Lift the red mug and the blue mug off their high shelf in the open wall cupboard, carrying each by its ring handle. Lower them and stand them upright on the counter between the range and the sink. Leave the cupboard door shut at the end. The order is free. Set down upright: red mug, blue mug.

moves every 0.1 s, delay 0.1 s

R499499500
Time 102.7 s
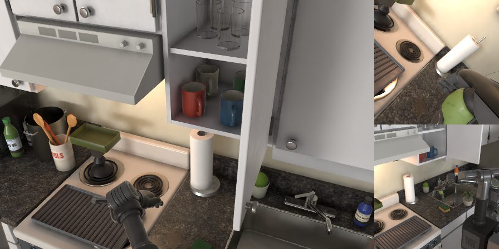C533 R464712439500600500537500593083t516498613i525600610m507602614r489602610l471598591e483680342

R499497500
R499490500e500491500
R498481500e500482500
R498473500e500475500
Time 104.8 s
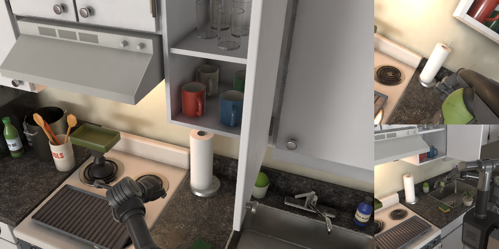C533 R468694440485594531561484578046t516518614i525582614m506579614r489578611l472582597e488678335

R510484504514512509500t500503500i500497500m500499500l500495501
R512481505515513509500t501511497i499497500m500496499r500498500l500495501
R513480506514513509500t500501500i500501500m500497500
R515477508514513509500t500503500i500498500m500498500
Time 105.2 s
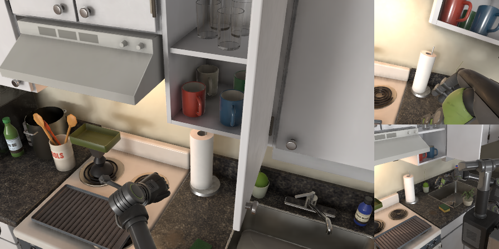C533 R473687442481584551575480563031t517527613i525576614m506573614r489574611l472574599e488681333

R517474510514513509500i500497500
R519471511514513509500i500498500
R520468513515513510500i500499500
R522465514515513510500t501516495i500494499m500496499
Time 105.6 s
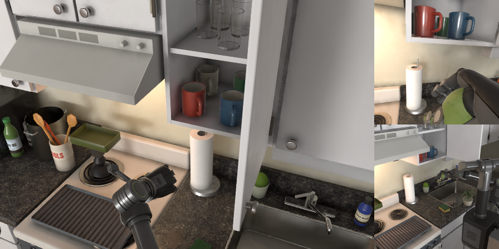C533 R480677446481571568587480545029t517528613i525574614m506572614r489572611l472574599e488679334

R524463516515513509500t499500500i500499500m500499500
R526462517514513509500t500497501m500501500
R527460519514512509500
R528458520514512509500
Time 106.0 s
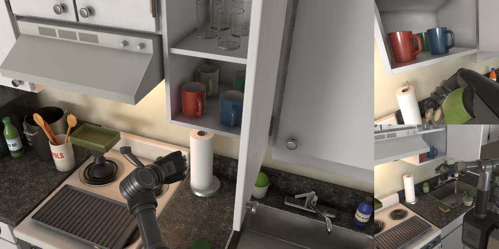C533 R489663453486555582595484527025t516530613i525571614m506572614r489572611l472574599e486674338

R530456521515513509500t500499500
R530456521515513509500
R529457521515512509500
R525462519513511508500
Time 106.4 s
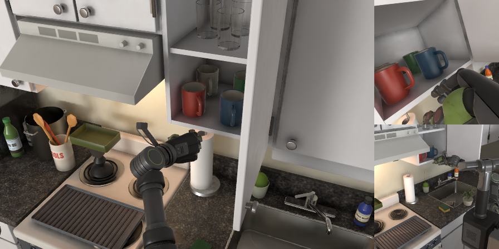C533 R501647461494537593599493509028t516528613i525572614m506573614r489572611l472574599e482666347

R519470515510509506500
R510482509
R504491503503502501500
hold
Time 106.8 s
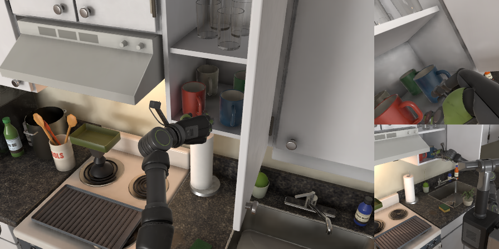C533 R509637466501527596600500499028t516528613i525572614m506573614r489572611l472574599e478663354

hold
R498500499
R498502506
R500506516500501500500
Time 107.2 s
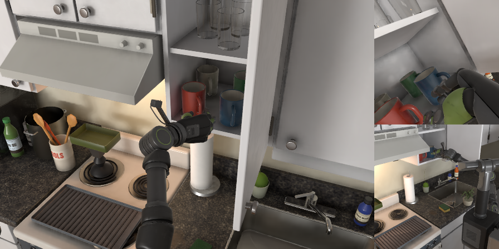C533 R509637466501526597600500499028t516528613i525572614m506573614r489572611l472574599e478663354

R502510525
R502511528500502500500
R501510528
R500507525
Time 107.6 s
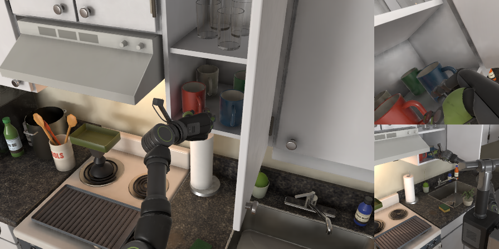C533 R510641475502526597600500498028t516528613i525572614m506573614r489572611l472574599e475663362

R500504521
R500502518
R499501513
hold
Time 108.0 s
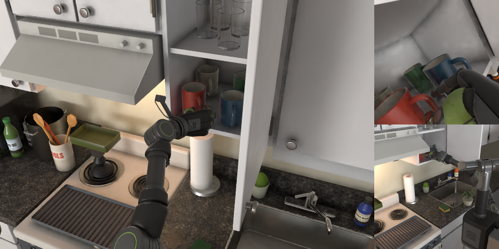C533 R511643483503526597600500497028t516528613i525572614m506573614r489572611l472574599e471663370

hold
hold
hold
hold
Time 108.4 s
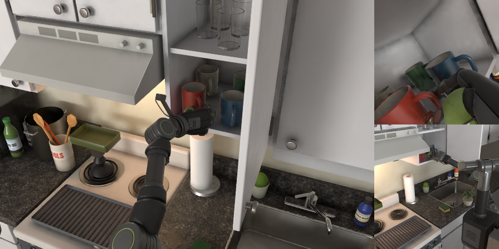C533 R511643484503526597600500497028t516528613i525572614m506573614r489572611l472574599e471664370

hold
R496498499
hold
hold
hold
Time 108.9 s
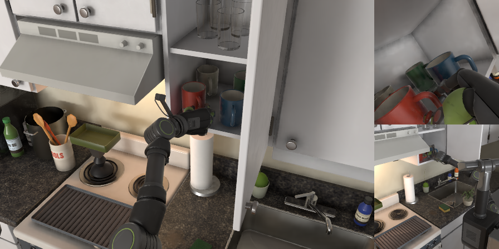C533 R510642484503526597600500497028t516528613i525572614m506573614r489572611l472574599e471663370

hold
Rt500501500i500498500m500499500r500498500l501498500
Rt500505500i500495500m500495500r500495500l501495500
Rr500495500
Rt500505500i500496499m500495500r500495500l500498500
Rt500504500i500497500m500495500r500495500
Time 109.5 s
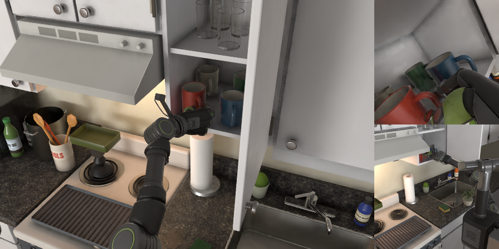C533 R510643484503526597600500497020t517532613i525568613m506568614r489568611l473569599e471663370

Rt500504500i500499500m500495500r500495500
Rt500504500m500495500r500495500l500504500
Rt500505500i500498500m500495500r500495500
Rt500505500i500496499m500495500r500495500
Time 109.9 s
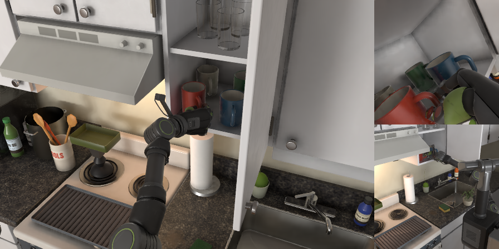C533 R510643484503526597600500497012t517536613i525566613m506563614r489562611l472572599e471663370

Rt500505500i500496499m500495500r500494500
Rt500502500i500497500m500499500r500495500
Rt500500499i501500500
Rt500500499i500499500
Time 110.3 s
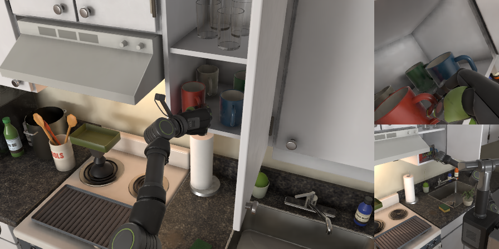C533 R510642484503526597600500497007t516538614i525562613m507561615r489557612l472573599e471663370

Ri500495499
Rt500507498i500497499m500497499r500498499
Rt503524490i499490497m500493497r500496499l500499500
Rt506538478i498484494m499489495r500495498l500498500
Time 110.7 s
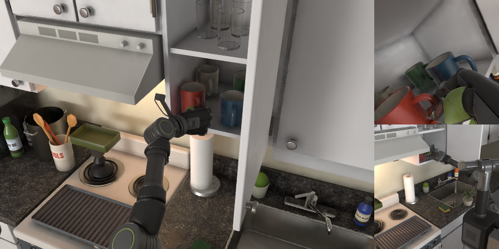C533 R510643484503526597600500497005t516538613i525558612m507560615r489555611l472573599e471663370

Rt508542472i497481492m499488494r500494498
R498498499l500501500
R498493498t508543473i494483492m499487494
R498487496t509543473i496481491l500501500
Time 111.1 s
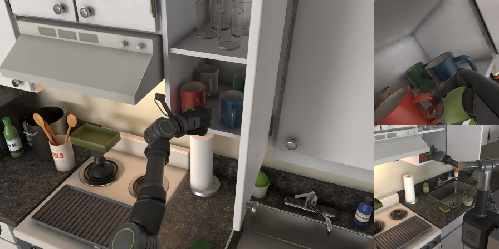C533 R510642484503526597600500497001t515540613i525557611m507558614r489554611l472572599e471663370

R498480494r500493497l500499500
R498476492
R498481493
R498489495
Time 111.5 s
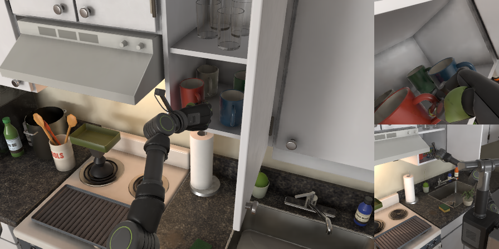C533 R511636483503526596600500497001t514541613i525558612m508559615r489556612l472572599e469662371

Rt511542473m498485493l500501500
hold
hold
R494497485501502501500
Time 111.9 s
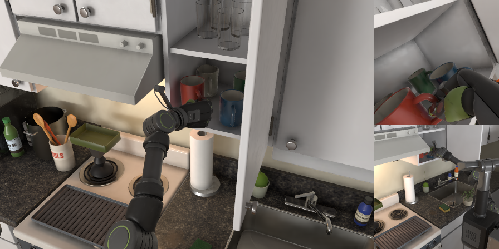C533 R511635482503526596600500497001t515541613i524558612m504559615r489555611l472573599e469661371

R491496470501503501500
R487495452501505502500
R486497442501505502500i497478490r500495498l500499500e523502453
R484501439500506502500
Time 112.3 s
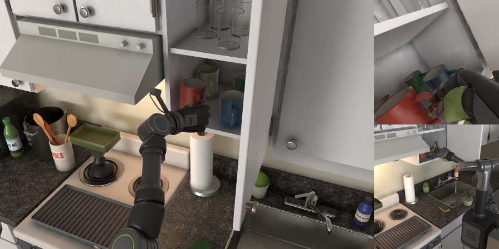C533 R508634471507526596600501493001t516541613i524559612m503558614r489553611l472573599e475660357

R483509442500506502500
R484524454500506501500
R485542468500505501500
R488555485500505501500
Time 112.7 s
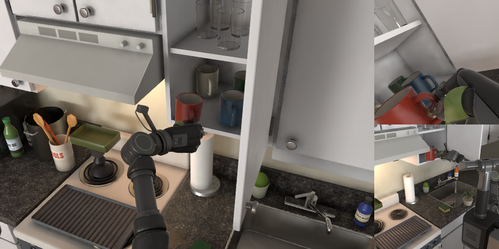C533 R502640451514526596599503485001t516541613i525558612m503558614r489553611l472572599e482666342

R491561497500504501500
R492563503500503501500
R492564504500503500500
R493562505500504500500
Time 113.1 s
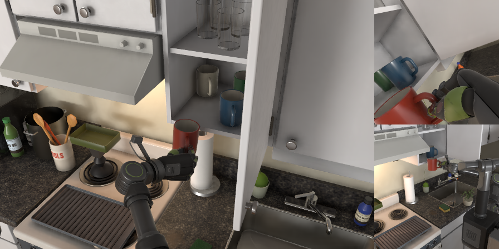C533 R500663449518526595598504480001t516541613i525558612m503558614r489553611l472572599e486673340

R494561507500504500500
R495560511500504500500
R496559515500505500500m502485492r500496498l500501500
R499559520500506500500e498504533
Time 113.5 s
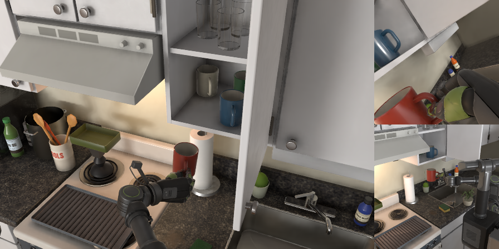C533 R498686452523526594597503475001t516541613i525558612m503558614r489553611l472572599e487675345

R501557524501507500500
R502555528501507500500t509542473m499487494
R503552531501507500500
R504551533500508501500
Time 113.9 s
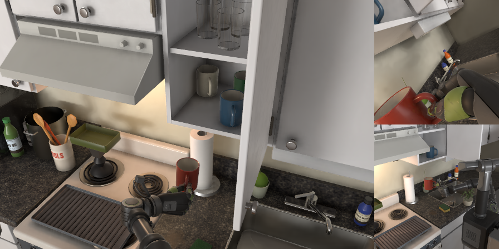C533 R500708462532526591594503467001t516541613i525558612m509558615r489555611l472573599e483677363

R505549534500508501500
R505548534500508500500
R505548533501508500500
R504547527501506500500
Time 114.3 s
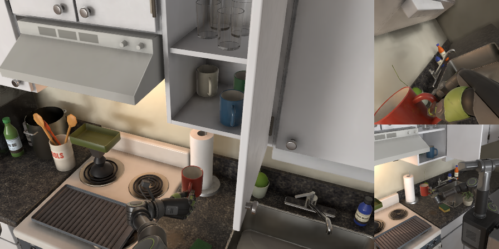C533 R502727475540527588590503457001t515541613i525558612m509558615r489556611l472573599e475686382

R503546520501505500500
R501541510500503500500
R500534503t511542473m496486493l500499500
R500519499
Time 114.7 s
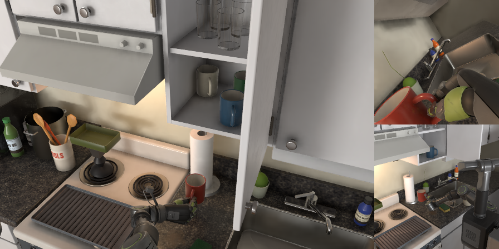C533 R503745482545526585588504452001t515541613i525558612m509558615r489556611l472573599e467698390

R500507498
R499499499
hold
hold
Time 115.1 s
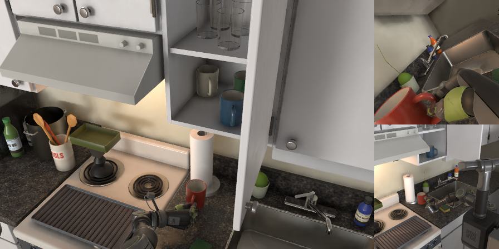C533 R504749482545527585588504452001t516541613i525558612m509558615r489556611l472572599e467700391

hold
R499497499
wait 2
R499497499t511542472m496485492l500501500
hold
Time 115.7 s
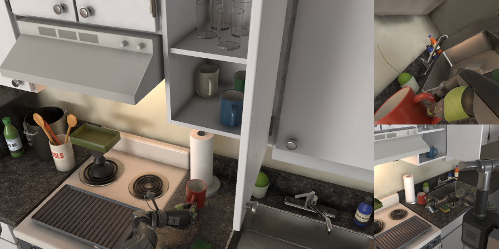C533 R504749482545527585588504452001t516541613i525558612m509558615r489555611l472572599e467699391

hold
Ri496478489r500496499
R498502500
R497509501
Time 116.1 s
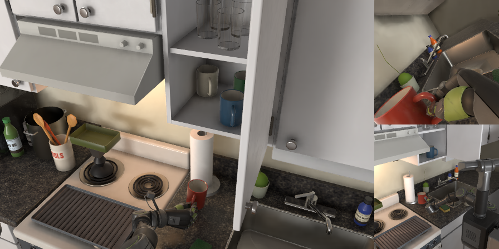C533 R504749482545527585588504452001t517541613i525558612m506558614r488554611l472573599e467700391

R496514501
R496514501
R496510500
R495508498
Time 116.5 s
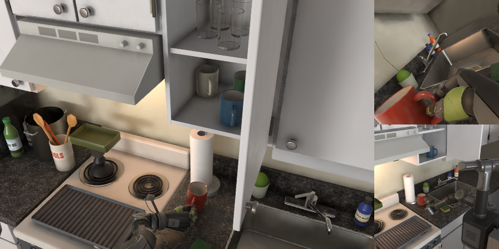C533 R503754483545527585588504452000t518542613i525559612m506558614r488554611l472573599e464703392

R495506498t504523490i498488496m500492497r500498499
R496503498t500499500i500499500m500499500r500499500
Ri500501500m500501500r500501500l500501500
Rt501499499i500501500m499501499r500502500l500502500
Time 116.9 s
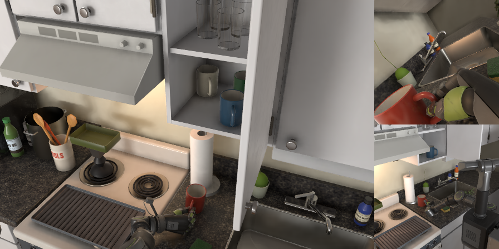C533 R502756483545526585588504452004t517539614i525559612m507559615r488555611l472573599e464705393

Rt501500499i500503500m499502499l500503500
Rt501500499i500504501m500503500r500503500l500503499
Rt500494499i500512502m500509500r500511500l500508498
Rt500489499i500518502m500511500r500516500
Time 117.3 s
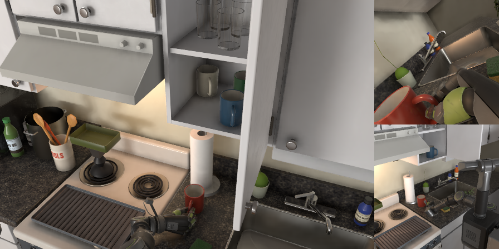C533 R502756483545526585588504452008t517537613i525560612m506562614r488557611l472575599e464705393

Rt499491500i500511501m500509500r500513500
Ri500505500r500509500l500505499
Rt499499501r500503500l500503499
Rl500501500
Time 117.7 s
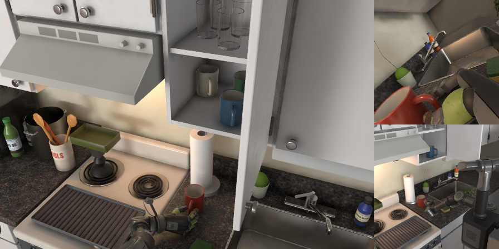C533 R502756483545526585588504452027t516528613i525570614m506572614r488572611l472581598e464705393

Rl500499500
Rl500497501
Rl500496501
Rl500496501
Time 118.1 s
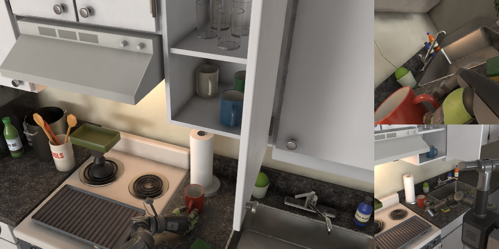C533 R502756483545526585588504452026t516528614i524569614m506572614r488573611l472579598e464705393

Rl500496501
R498499498l500496501
R495497492
R491494484
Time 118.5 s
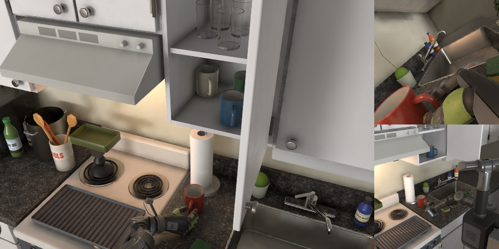C533 R502756482545526585588504452026t516528614i524569614m506572614r488573611l472574599e464704392

R487487476
R485481470
R490470471500501500500e522475480
R496461474500502500500
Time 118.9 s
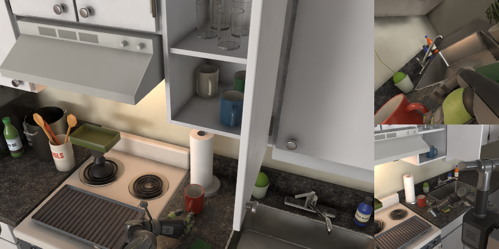C533 R497750472545527585588504452026t516528614i524569614m506572614r488573611l472574599e471696387

R504450478500502501500
R508444480499502501500
R512438482499501502500
R514437485498500501500
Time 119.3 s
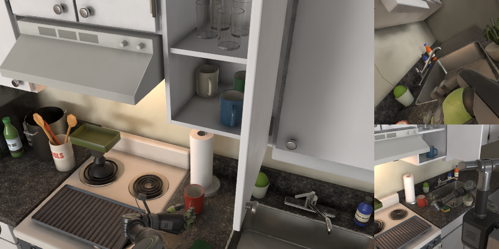C533 R500730464547528584587505450026t516528614i524569614m506572614r488573611l472574599e479684376

R515437488498499501500
R517437490498499501500
R517438491498498501500
R519438492498497501500
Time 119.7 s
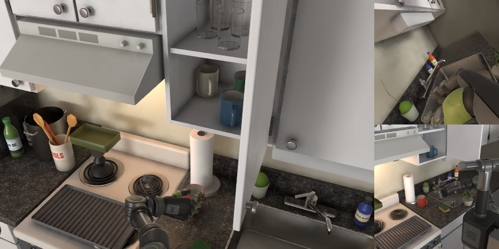C533 R507707460545531584587505451026t516528614i524569614m506572614r488573611l472574599e482676364

R519438493499497501500
R520438494499496501500e503492478
R520438494499495501500e502493481
R520438494498495500500e501494484
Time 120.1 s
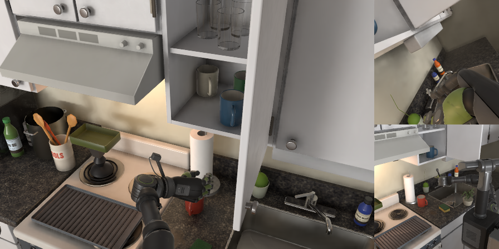C533 R514685458540534585590506456026t516528614i524569614m506572614r488573611l472574599e484672355

R521438493499494499500
R521438492499493499500
R521439491500492499500
R521438490500491498500
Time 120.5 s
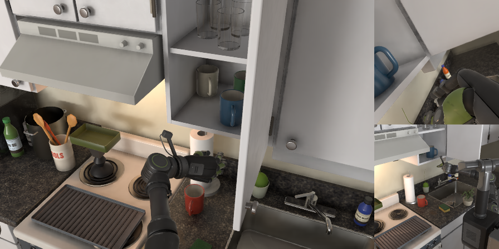C533 R523662455532535588593505464026t516528614i524569614m506572614r488573611l472574599e483669350

R520439488501489497500
R519441486501487496500
R516450485502487496500
R512462485502489496500
